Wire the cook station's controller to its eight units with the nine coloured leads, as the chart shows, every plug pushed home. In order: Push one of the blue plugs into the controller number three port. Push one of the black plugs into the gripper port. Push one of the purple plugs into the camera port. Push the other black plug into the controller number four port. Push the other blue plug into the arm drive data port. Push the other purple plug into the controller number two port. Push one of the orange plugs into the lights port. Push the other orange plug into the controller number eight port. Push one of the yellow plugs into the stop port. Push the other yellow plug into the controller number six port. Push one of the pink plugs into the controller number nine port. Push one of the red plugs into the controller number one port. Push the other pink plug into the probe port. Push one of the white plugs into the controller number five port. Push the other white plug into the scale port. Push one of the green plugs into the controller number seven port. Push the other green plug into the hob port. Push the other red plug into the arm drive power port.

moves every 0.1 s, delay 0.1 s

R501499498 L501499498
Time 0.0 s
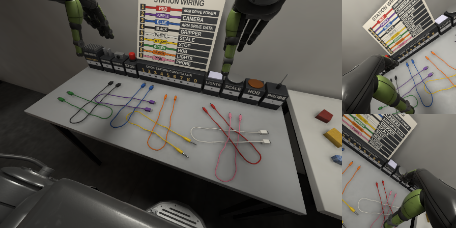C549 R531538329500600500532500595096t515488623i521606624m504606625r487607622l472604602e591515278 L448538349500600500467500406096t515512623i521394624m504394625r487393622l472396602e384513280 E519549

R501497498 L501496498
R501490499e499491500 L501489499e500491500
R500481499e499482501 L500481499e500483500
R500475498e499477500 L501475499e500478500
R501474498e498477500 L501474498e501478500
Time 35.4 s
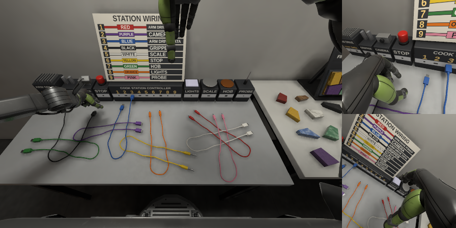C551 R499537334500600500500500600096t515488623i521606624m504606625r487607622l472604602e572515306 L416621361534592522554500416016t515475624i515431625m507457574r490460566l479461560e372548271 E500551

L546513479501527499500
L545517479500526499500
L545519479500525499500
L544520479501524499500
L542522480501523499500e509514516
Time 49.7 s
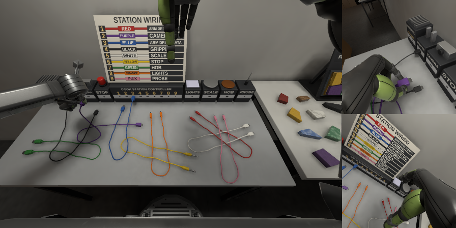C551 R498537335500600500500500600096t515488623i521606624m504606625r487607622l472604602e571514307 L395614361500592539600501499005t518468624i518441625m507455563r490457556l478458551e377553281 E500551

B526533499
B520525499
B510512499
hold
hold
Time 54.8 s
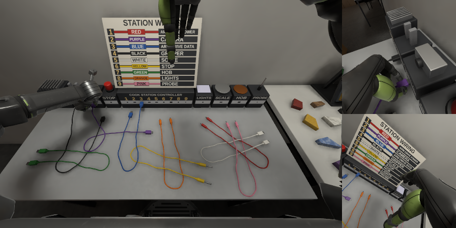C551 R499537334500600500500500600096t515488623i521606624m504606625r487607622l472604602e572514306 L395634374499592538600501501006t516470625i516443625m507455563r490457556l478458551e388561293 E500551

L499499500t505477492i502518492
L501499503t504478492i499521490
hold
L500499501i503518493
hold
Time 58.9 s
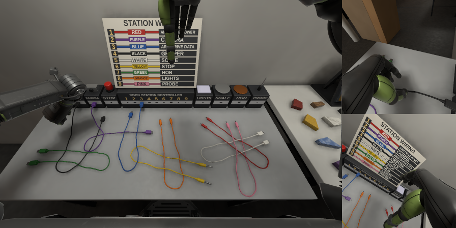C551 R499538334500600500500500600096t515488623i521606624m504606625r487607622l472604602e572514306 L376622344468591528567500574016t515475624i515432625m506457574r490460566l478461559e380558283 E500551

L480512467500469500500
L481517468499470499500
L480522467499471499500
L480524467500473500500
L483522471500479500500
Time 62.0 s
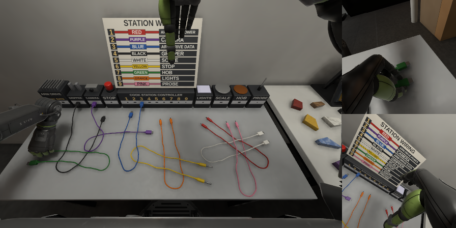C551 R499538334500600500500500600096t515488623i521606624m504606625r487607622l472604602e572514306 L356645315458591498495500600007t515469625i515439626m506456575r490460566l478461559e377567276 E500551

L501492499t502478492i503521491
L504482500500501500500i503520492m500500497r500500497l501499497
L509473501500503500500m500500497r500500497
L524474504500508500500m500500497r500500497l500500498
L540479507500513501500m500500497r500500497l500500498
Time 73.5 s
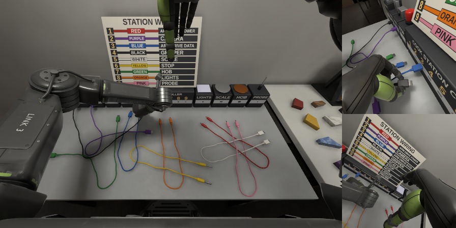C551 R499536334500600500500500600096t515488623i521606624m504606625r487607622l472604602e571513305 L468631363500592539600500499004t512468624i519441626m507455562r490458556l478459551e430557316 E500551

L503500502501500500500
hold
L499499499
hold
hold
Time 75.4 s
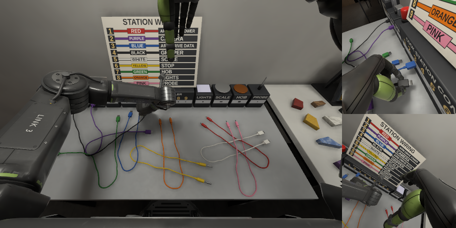C551 R499536334500600500500500600096t515488623i521606624m504606625r487607622l472604602e571513305 L470633365500592539600500499005t513468624i519441626m507455562r490457556l478458551e433559316 E500551

hold
hold
hold
hold
hold
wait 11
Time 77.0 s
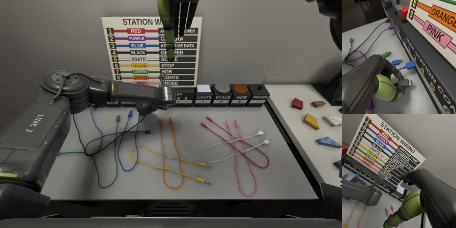C551 R499536334500600500500500600096t515488623i521606624m504606625r487607622l472604602e571513305 L470633365500592539600500499005t514468624i519441626m507455562r490457556l478458551e433559316 E500551

hold
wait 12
Lt504478492
hold
L500499497500497500500
L500498494500494500500
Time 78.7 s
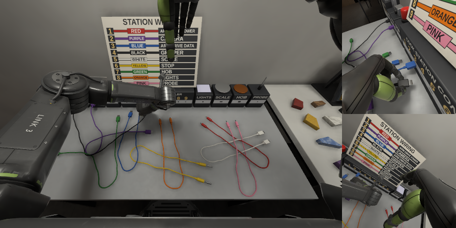C551 R499536334500600500500500600096t515488623i521606624m504606625r487607622l472604602e571513305 L470633365500592539600500499005t513468624i519441626m507455562r490457556l478458551e433559316 E500551

L501498491501491500500
L501498489501488500500
L501499489501488500500
L500499492501490500500
L500499495500494500500
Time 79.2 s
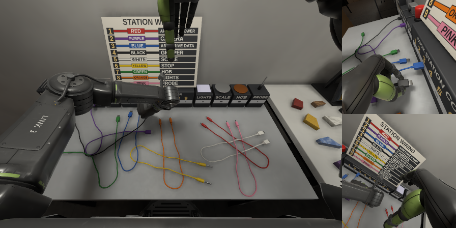C551 R499536334500600500500500600096t515488623i521606624m504606625r487607622l472604602e571513305 L470632361493591540599500517005t513468624i519441626m507455562r490457556l478458551e436560316 E500551

L500498497
hold
hold
hold
hold
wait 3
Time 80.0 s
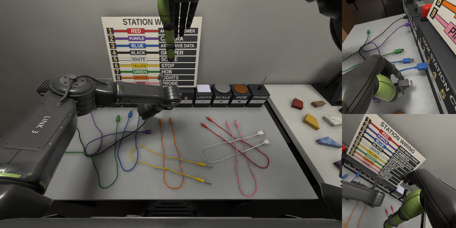C551 R499536334500600500500500600096t515488623i521606624m504606625r487607622l472604602e571513305 L470632360491591540598500522005t513468624i519441626m507455562r490457556l478458551e437561316 E500551

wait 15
L500499506500499500500
L500499514501498500500
L500500520501498499500
L500500521
L500499518500499500500
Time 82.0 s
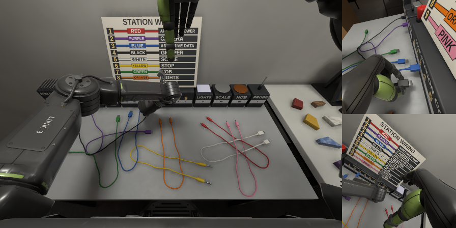C551 R499536334500600500500500600096t515488623i521606624m504606625r487607622l472604602e571513305 L470632367491591540597499524004t513467624i519441626m507455562r490457556l478458551e439561316 E500551

L499498514
L499498508
L500499505
L500499504t506478493
L500499504
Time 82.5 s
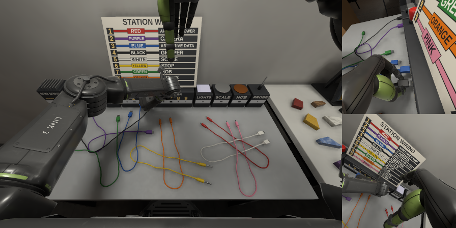C551 R499536334500600500500500600096t515488623i521606624m504606625r487607622l472604602e571513305 L470632373490591539597500525004t512467624i519441626m507455562r490457556l478458551e444562316 E500551

hold
hold
Lt508479492
hold
L500499501
hold
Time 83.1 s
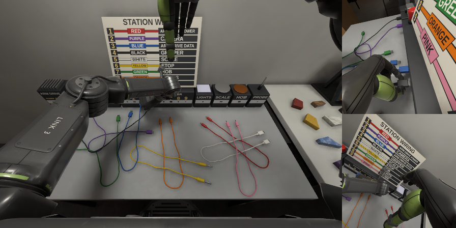C551 R499536334500600500500500600096t515488623i521606624m504606625r487607622l472604602e571514305 L470632374490591539597500525004t512467624i519441626m507455562r490457556l478458551e445562317 E500551

hold
hold
L500499502
L500499503
L500499503
hold
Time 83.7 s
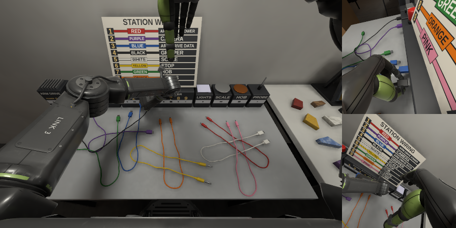C551 R499536334500600500500500600096t515488623i521606624m504606625r487607622l472604602e571514306 L470632374490591539597500525004t512467624i519441626m507455562r490457556l478458551e445562317 E500551

hold
hold
hold
hold
L500499496
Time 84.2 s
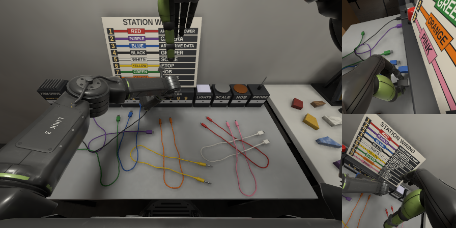C551 R499536335500600500500500600096t515488623i521606624m504606625r487607622l472604602e571514306 L470632375490592539597500525004t512466624i518441626m507455562r490457556l478458551e445562317 E500551

L500498492t509480493i502525489
L500498492
L500497495
L500497499t502478493i504524490
L500498502
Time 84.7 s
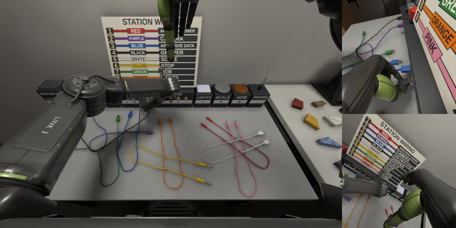C551 R499537334500600500500500600096t515488623i521606624m504606625r487607622l472604602e571513305 L470632372490591540597499525005t518468624i516441626m507455562r490457556l478458551e443562316 E500551

L500499504t499478493
L500499506
hold
L501499502t507480493i499524489
hold
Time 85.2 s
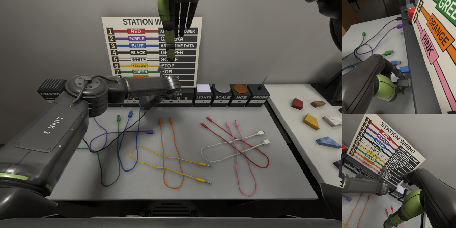C551 R499536334500600500500500600096t515488623i521606624m504606625r487607622l472604602e571513305 L470632374490591539597500525003t512466624i521441626m507455562r490457556l478458551e445562317 E500551

hold
hold
hold
hold
L499500500502500500500t509476491i504528487
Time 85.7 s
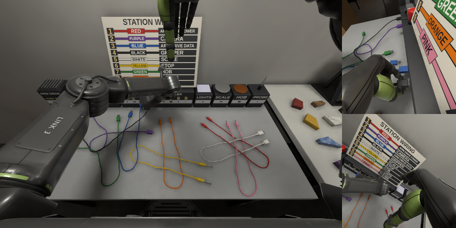C551 R499536334500600500500500600096t515488623i521606624m504606625r487607622l472604602e571514305 L470632374490591539597500525004t512467624i517441626m507455562r490457556l478458551e445562317 E500551

L499501501504500501500t509471488i505532483
L500501505503497501500t509470487i506533483
L501500508501493500500
L501499511501492500500
L500500513501493500500
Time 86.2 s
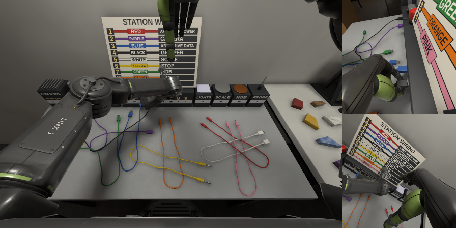C551 R499536334500600500500500600096t515488623i521606624m504606625r487607622l472604602e571514306 L470632376488590541596500529004t511467624i516441626m507455562r490457556l478458551e448563317 E500551

L499501510501496500500
Lt512474489
L499500500501505500500
L498499495501510500500t511473488i507534483
L498499495501508499500
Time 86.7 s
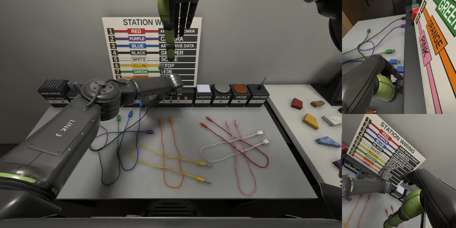C551 R499536335500600500500500600096t515488623i521606624m504606625r487607622l472604602e571514306 L470633377486590541594500533002t508464623i515439626m507455562r490457556l478458551e451564317 E500551

L499499497
Lt507471487i506532484
hold
hold
hold
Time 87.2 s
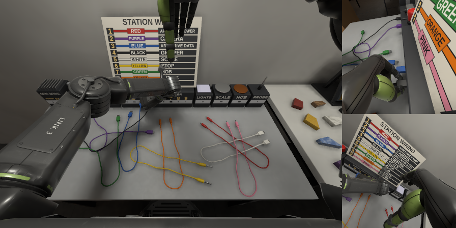C551 R499536334500600500500500600096t515488623i521606624m504606625r487607622l472604602e571513305 L470633376489590542596499527003t510466623i516440626m507455562r490457556l478458551e446563316 E500551

L500499498
L500499497
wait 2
Lt504477492i503525490
Lt501492498i501509497
Lt500501500i499499500
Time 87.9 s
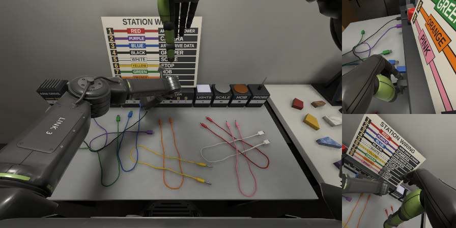C551 R499536334500600500500500600096t515488623i521606624m504606625r487607622l472604602e571513305 L470633375489590542596499527003t511466623i518440626m507455562r490457556l478458551e446563316 E500551

Lt499503500i497497500
Lt500504499i499495499
Lt502509500i498491499m500501505r500502504l500501504
Lt503506501i498493499m500501506r500501504l500501503
Lt503503501i499497500m500500507r500502507l501502505
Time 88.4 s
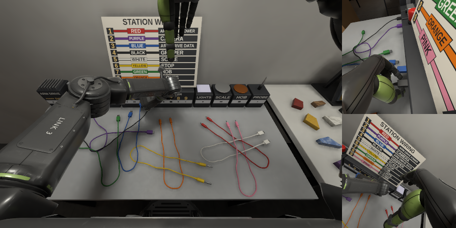C551 R499536334500600500500500600096t515488623i521606624m504606625r487607622l472604602e571513305 L470633375489590542596499527012t511472623i516434626m507455564r490458557l478459552e446563316 E500551

L499497499m499500506l500500503
L498487495m499500505r500500504l500500503
L495479490t501500500i500501500m500501503r500500502l500500502
L482484484m500500502r500500502e471492500
L468493479l501500501
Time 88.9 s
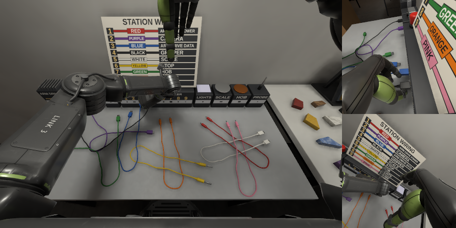C551 R499536334500600500500500600096t515488623i521606624m504606625r487607622l472604602e571513305 L469628373489590542596499526016t514475624i515431626m506457573r490459564l478460557e442560317 E500551

L460499478499500500500r500500501l501500501
L458502479
L459505479l500500501
L460507479499501501500l500501501
L462511480499503501500
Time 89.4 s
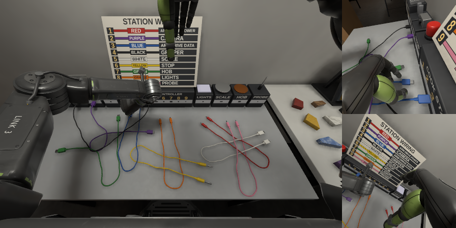C551 R499536334500600500500500600096t515488623i521606624m504606625r487607622l472604602e571513305 L449628363490590542597499526016t515475624i515431626m506456574r490460566l479460559e420557313 E500551

L464515480500504500500
L472516484500505500500
L482514489500506500500
L492507494
L498501497
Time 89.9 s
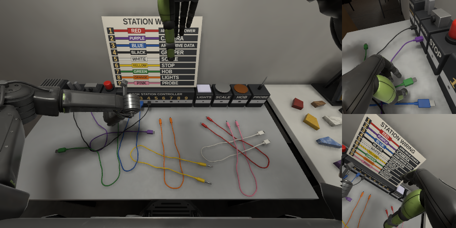C551 R499536334500600500500500600096t515488623i521606624m504606625r487607622l472604602e571513305 L433636354493590542598499518016t515475624i515431626m506456574r490460566l478461559e404558306 E500551

hold
hold
hold
hold
L501499500
L501499501
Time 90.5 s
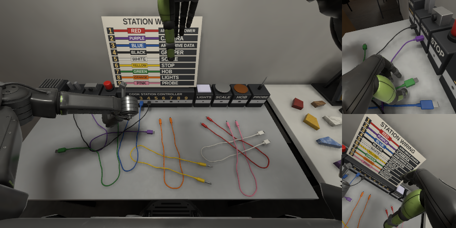C551 R499536334500600500500500600096t515488623i521606624m504606625r487607622l472604602e571513305 L432636354493590542599500517016t515475624i515431626m506456574r490460566l478461559e403558305 E500551

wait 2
L501498499
hold
L500500501
L498503503500499501500
L496506506500498501500
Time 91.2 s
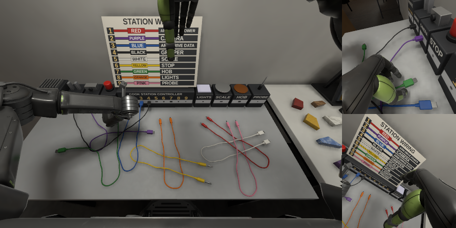C551 R499536334500600500500500600096t515488623i521606624m504606625r487607622l472604602e571513305 L432637355493590542598500517016t515475624i515431626m506456574r490460566l478461559e403558305 E500551

L496508507500498500500
L497510506
L498511503500499500500
L500509500
L501506499
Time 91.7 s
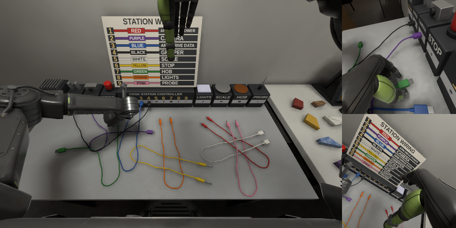C551 R499536334500600500500500600096t515488623i521606624m504606625r487607622l472604602e571513305 L430642358491591541598500520016t515475624i515431626m506456574r490460566l478461559e405561306 E500551

L501503499
hold
hold
L500498500t500495500i500506500
L500497500
Lt500495500i500507500
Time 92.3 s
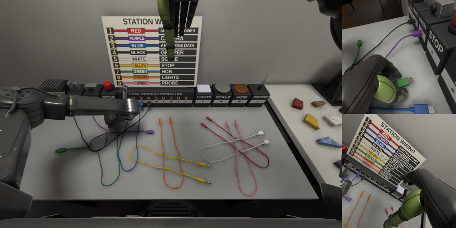C551 R499536334500600500500500600096t515488623i521606624m504606625r487607622l472604602e571513305 L430644358491591541598500520015t515474624i515432626m506456574r490460566l478461559e406562306 E500551

L501497499t500496500i500507500
Lt500496500i500507500
Lt500499500i500503499
L501496499t501491497i502510496m500500499r500500499l501499499
L500492499t502482494i503517493m500500497r500500497l501500497
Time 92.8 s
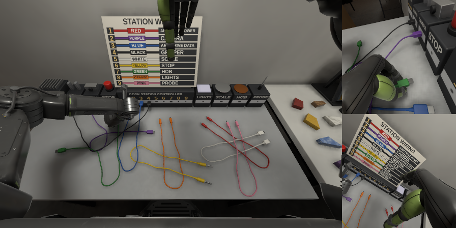C551 R499536334500600500500500600096t515488623i521606624m504606625r487607622l472604602e571513305 L430643358492591541598500520007t515470625i515440627m506456574r490460566l478461559e405562306 E500551

L499482498500499500500t503477492i504520492l501500497
L495473497500497500500m500500497r500500497l501500497
L483468493500493500500i503521491m500500497r500500497l501499498
L471468488500488500500m500500497l500500498
L463470485500484500500m500500497r500500497l500500498
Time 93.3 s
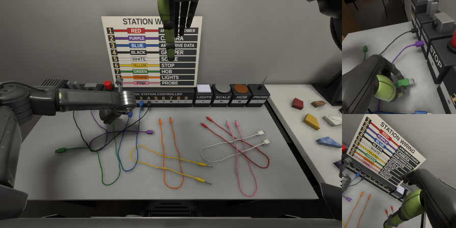C551 R499536334500600500500500600096t515488623i521606624m504606625r487607622l472604602e571513305 L426633357489591541597500525004t514468624i518441626m506456570r490460562l479461556e401557304 E500551

L460474485500482500500
L458478484500481500500m500500497r500499497l500499498
L458481484500481500500
L456487484500480500500m500500497r500499498l500499498
L455493483499480500500
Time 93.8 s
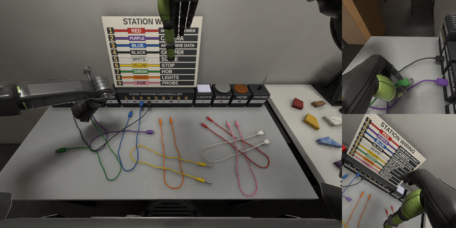C551 R499536334500600500500500600096t515488623i521606624m504606625r487607622l472604602e571513305 L404620349477591536583499555005t515468624i516441625m506456566r490459558l479460553e388551294 E500551

L454497483499480501500
L454499483500479501500t504478492m500499499r500499499l500499499e487500486
L453501483500479500500e489500487
L454502484500480500500e491501488
L456508484500481500500
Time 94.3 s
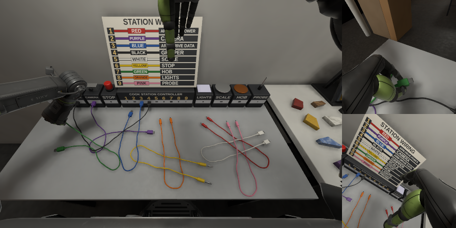C551 R499536334500600500500500600096t515488623i521606624m504606625r487607622l472604602e572513305 L377619340465591524556500583005t515468624i516441625m506455563r490458556l478458551e381551285 E500551

L456514483500481500500
L457518484500481501500
L459521485500482501500
L462525487500484500500
L467528488500486500500
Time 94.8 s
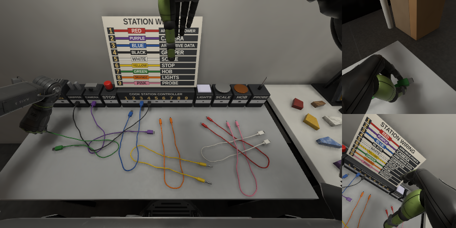C551 R499536334500600500500500600096t515488623i521606624m504606625r487607622l472604602e572513305 L353627331459591510523500597005t515468624i516441625m506455563r490458556l478458551e379556283 E500551

L479527492500491501500
L492523496501496501500
L500516498
L501509499
L501504499
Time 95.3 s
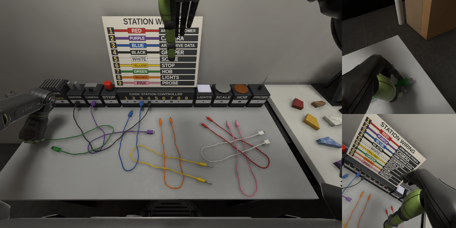C551 R499536334500600500500500600096t515488623i521606624m504606625r487607622l472604602e572513305 L343641328458591504509500600005t515468624i516441625m506455563r490458556l478458551e384564287 E500551

hold
hold
hold
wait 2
L502497499
hold
